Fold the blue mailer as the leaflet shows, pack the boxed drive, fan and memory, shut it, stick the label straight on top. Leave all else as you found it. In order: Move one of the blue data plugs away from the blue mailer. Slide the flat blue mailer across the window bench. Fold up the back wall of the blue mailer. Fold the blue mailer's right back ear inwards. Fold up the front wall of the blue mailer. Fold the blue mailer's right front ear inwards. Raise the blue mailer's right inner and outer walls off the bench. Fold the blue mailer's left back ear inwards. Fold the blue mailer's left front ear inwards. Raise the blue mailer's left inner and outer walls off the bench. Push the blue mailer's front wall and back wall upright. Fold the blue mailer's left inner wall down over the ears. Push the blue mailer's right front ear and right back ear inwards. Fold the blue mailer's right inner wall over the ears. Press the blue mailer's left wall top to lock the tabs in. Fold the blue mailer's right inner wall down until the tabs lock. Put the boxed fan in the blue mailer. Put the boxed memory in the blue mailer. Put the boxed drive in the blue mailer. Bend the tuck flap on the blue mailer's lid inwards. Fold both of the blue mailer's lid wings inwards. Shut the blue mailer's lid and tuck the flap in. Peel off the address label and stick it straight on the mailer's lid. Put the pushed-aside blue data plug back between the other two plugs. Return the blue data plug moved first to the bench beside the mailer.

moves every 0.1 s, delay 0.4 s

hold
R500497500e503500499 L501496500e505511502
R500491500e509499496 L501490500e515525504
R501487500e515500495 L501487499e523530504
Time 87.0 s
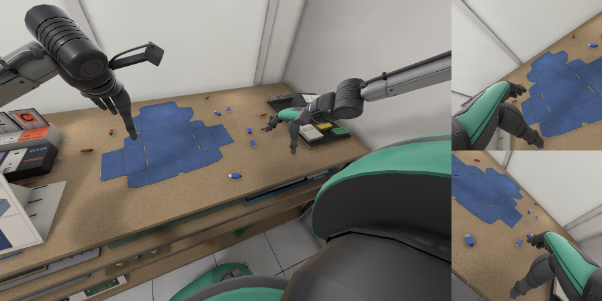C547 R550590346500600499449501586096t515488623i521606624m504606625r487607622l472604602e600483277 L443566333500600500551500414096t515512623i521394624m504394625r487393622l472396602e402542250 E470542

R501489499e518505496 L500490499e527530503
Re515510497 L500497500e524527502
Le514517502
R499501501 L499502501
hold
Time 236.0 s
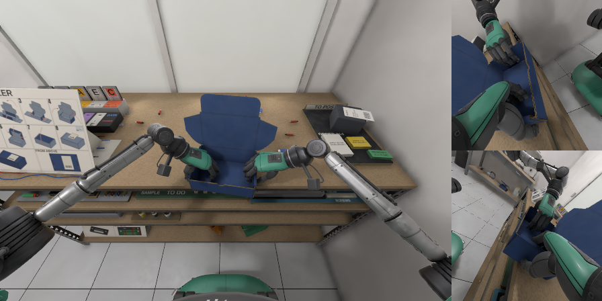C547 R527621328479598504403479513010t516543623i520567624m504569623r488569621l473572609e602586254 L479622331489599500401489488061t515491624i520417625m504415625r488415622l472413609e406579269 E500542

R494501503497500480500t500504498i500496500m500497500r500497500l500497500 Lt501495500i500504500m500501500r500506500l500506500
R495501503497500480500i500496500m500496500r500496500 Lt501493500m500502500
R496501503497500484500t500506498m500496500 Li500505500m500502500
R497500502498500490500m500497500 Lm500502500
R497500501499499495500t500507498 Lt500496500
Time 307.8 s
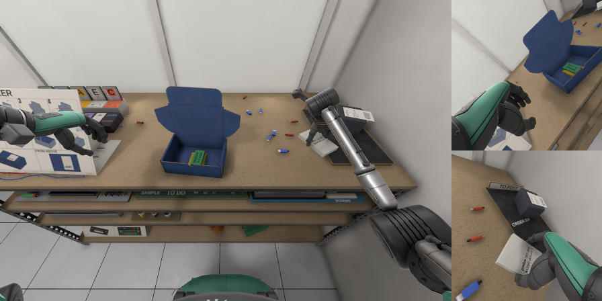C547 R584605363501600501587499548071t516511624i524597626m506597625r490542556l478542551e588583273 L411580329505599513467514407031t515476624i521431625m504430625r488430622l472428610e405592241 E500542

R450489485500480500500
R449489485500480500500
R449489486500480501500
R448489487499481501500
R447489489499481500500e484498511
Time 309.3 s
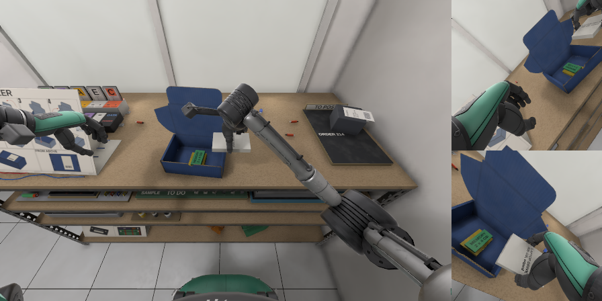C547 R503590344501600500502500600071t515511625i524597626m506597625r490543556l478542550e567584281 L411580329505599513467514407031t515476624i521431625m504430625r488430622l472428610e405592241 E500542

hold
B500505498
B499514494
B499526490
B498535487
B498543484
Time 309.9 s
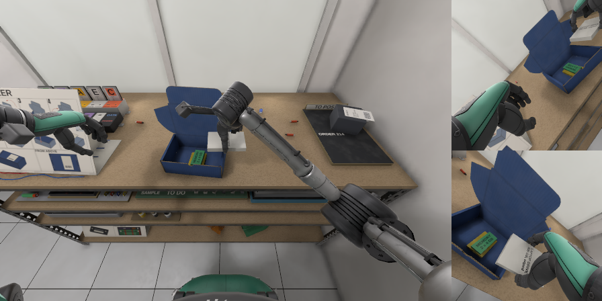C547 R501589344500600500500500600071t515511625i524597626m506597625r490543556l478542550e567582283 L411579329505599513467514407031t515476624i521431625m504430625r488430622l472428610e405592241 E500542

B498547482
B499549481
B498547481
B498544483
B499537486
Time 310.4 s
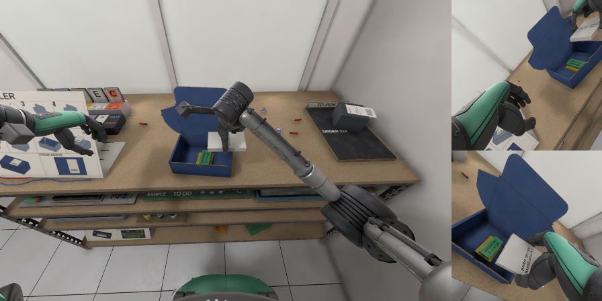C547 R501589344500600500500500600071t515511625i524597626m506597625r490543556l478542550e567582283 L411579329505599513467514407031t515476624i521431625m504430625r488430622l472428610e405592241 E500542

B499529489
B499519493
hold
hold
hold
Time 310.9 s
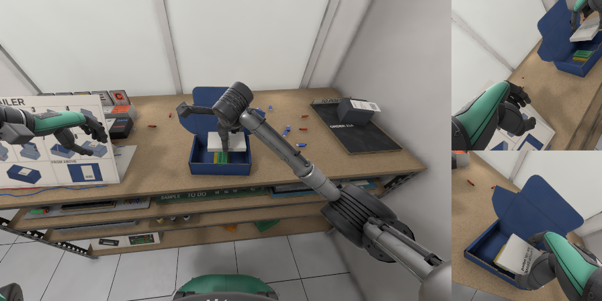C547 R501589344500600500500500600071t515511625i524597626m506597625r490543556l478542550e568582283 L411580329505599513467514407031t515476624i521431625m504430625r488430622l472428610e406592241 E500542

hold
hold
hold
R498514515e503495503
R499527529e505492506
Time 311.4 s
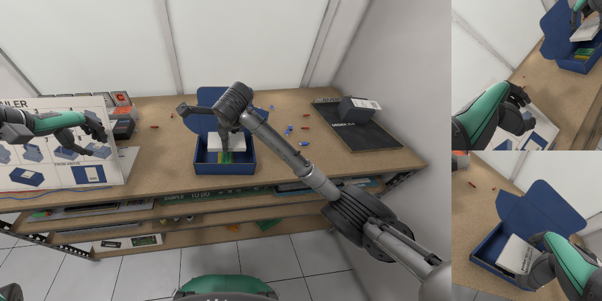C547 R501589344500600500500500600071t515511625i524597626m506597625r490543556l478542550e566582283 L411579329505599513467514407031t515476624i521431625m504430625r488430622l472428610e405592241 E500542

R501524526e503494505
R500514515
R499505506
hold
hold
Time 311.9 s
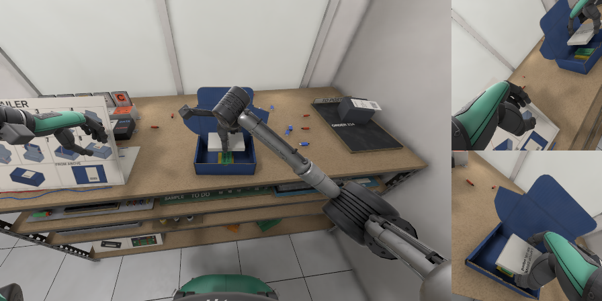C547 R500595350500600500499500600071t515511625i524597626m506597625r490543556l478542550e568580284 L411580329505599513467514407031t515476624i521431625m504430625r488430622l472428610e405592241 E500542

hold
hold
hold
R500511500
R501524501500499500500
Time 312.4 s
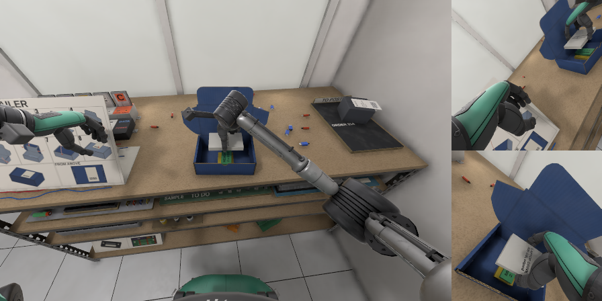C547 R500599354500600500500500600071t515511625i524597626m506597625r490543556l478542550e568580285 L411579329505599513467514407031t515476624i521431625m504430625r488430622l472428610e405592241 E500542

R501532501
R501531500
R500525499
R500516499
R500508500
R500503500
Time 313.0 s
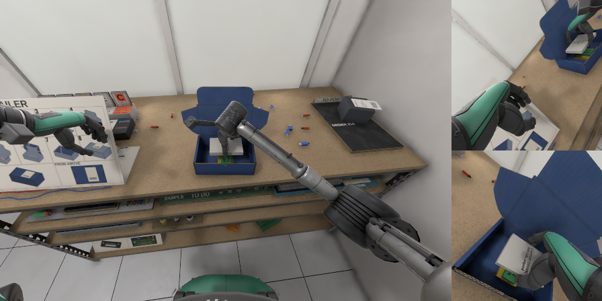C547 R500607355500600500499500600071t515511625i524597626m506597625r490543556l478542550e568582282 L411579329505599513467514407031t515476624i521431625m504430625r488430622l472428610e405592241 E500542

R500500500
hold
hold
hold
hold
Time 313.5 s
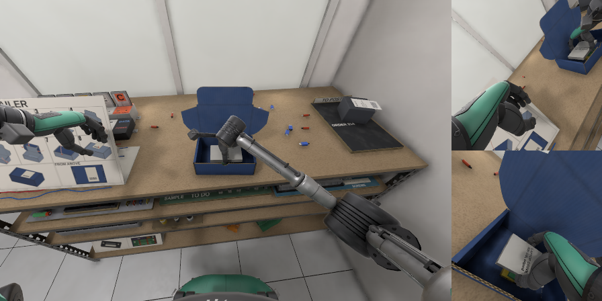C547 R500616355500600500499500600071t515511625i524597626m506597625r490543556l478542550e568585280 L411579329505599513467514407031t515476624i521431625m504430625r488430622l472428610e405592241 E500542

R501499499
hold
hold
R500499500
hold
hold
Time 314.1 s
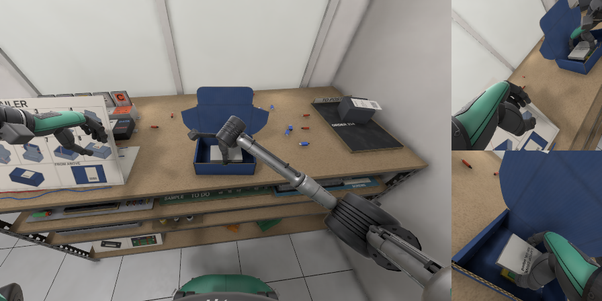C547 R501615354500600500499500600071t515511625i524597626m506597625r490543556l478542550e569585280 L411579329505599513467514407031t515476624i521431625m504430625r488430622l472428610e405592241 E500542

R500501500
R500502500
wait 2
Rt500512499i500495501m500493501 L522494506500498500500
Rt500504500i500498500m500498500 L545488513500496500500
R501499500t500499500i500501500m500501500 L555484515500496500500
R501496500t500499500i500501500m500501500 L553485515500496500500
